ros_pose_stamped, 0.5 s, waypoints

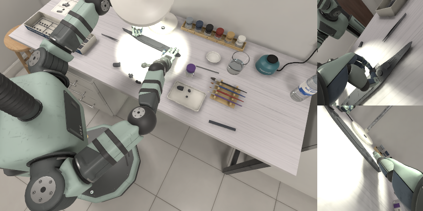R 553 272 748, 14 22 -96, 64 72 26, 24, tips 46 87 63, 22 118 84, 3 129 85, -15 122 82. L 454 486 782, 1 1 -100, 72 69 2, 5, tips 15 -26 90, 15 -49 92, 5 -38 53, -8 -35 48. Camera 338 -286 1502, 12 40 -91, 96 -29 0
right_pose: {position: {x: 0.5527, y: 0.2716, z: 0.7482}, orientation: {x: 0.351, y: 0.927, z: 0.130, w: 0.028}}
right_gripper: {position: 0.0242}
right_thumb: {thumb_x: 0.0463, thumb_y: 0.0868, thumb_z: 0.0630}
right_index: {index_x: 0.0220, index_y: 0.1185, index_z: 0.0841}
right_middle: {middle_x: 0.0031, middle_y: 0.1287, middle_z: 0.0853}
right_ring: {ring_x: -0.0147, ring_y: 0.1218, ring_z: 0.0817}
left_pose: {position: {x: 0.4540, y: 0.4863, z: 0.7817}, orientation: {x: 0.391, y: 0.920, z: 0.007, w: 0.004}}
left_gripper: {position: 0.0050}
left_thumb: {thumb_x: 0.0149, thumb_y: -0.0256, thumb_z: 0.0904}
left_index: {index_x: 0.0155, index_y: -0.0487, index_z: 0.0918}
left_middle: {middle_x: 0.0054, middle_y: -0.0377, middle_z: 0.0534}
left_ring: {ring_x: -0.0083, ring_y: -0.0350, ring_z: 0.0478}

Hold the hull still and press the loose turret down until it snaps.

right_pose: {position: {x: 0.5530, y: 0.2740, z: 0.7454}, orientation: {x: 0.351, y: 0.927, z: 0.132, w: 0.029}}
right_gripper: {position: 0.0240}
right_thumb: {thumb_x: 0.0465, thumb_y: 0.0874, thumb_z: 0.0625}
right_index: {index_x: 0.0228, index_y: 0.1201, index_z: 0.0816}
right_middle: {middle_x: 0.0032, middle_y: 0.1284, middle_z: 0.0862}
right_ring: {ring_x: -0.0146, ring_y: 0.1214, ring_z: 0.0820}
left_pose: {position: {x: 0.4543, y: 0.4899, z: 0.7804}, orientation: {x: 0.397, y: 0.918, z: 0.010, w: 0.004}}
left_gripper: {position: 0.0000}
left_thumb: {thumb_x: 0.0155, thumb_y: -0.0300, thumb_z: 0.0883}
left_index: {index_x: 0.0163, index_y: -0.0445, index_z: 0.0896}
left_ring: {ring_x: -0.0083, ring_y: -0.0351, ring_z: 0.0477}
